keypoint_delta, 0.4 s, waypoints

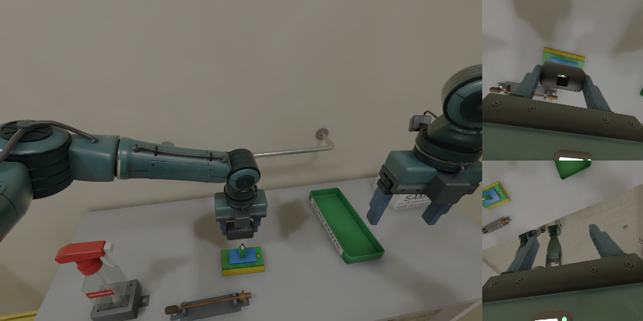R 272 306 254, 0 100 0, 100 0 0, 86. L -3 474 356, -2 99 12, 99 0 12, 67. Base. Head 0 37. Camera 1405, 0 60 80, 100 0 0

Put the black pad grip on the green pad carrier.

R500500500 L504525486494499500514501505 B500500500 E501500
